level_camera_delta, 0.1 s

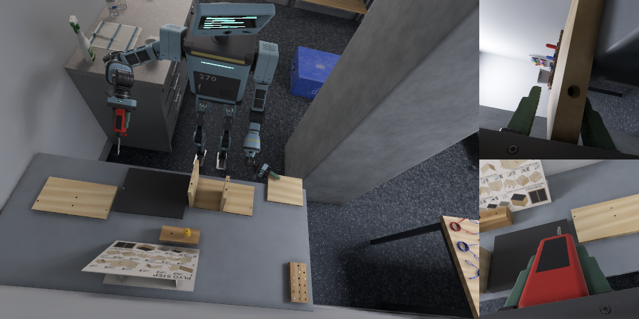R -419 937 660, -7 65 -76, -100 0 10, 42. L 441 1288 588, 85 -1 -53, 1 100 0, 44. Base. Camera 2058, 13 87 48, 99 -15 0

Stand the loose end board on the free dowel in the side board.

R500499500500500500490 L500500500500500500460 B500500500
